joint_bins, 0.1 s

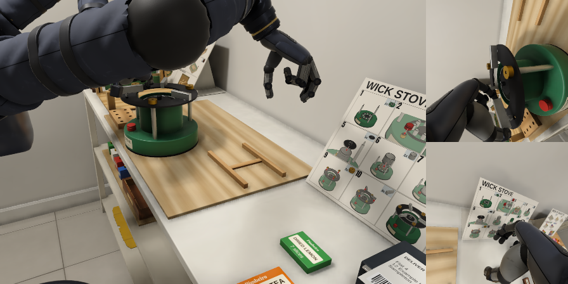R joints 117 50 -106 93 71 -87 80, 610 -330 261, 0 1 -100, 77 -64 0, 56, tips 15 11 124, 24 82 125, 6 82 126, -10 40 66, -21 39 60. L joints 126 0 -116 120 84 -103 88, 414 81 195, 5 74 -67, -100 9 2, 41, tips 15 -6 125, 15 -79 125, 6 -45 63, -10 -43 56, -22 -42 51. Torso joints 630. Base. Camera 103 -832 479, 49 76 -43, 85 -53 2

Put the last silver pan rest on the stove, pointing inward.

128 128 128 128 128 128 128 148 128 128 128 128 128 128 128 128 128 128 128 128 128 128 128 127 127 127 127 128 127 128 69 128 128 128 128 128 128 128 128 128 128 128 128 128 128 128 128 128 128 128
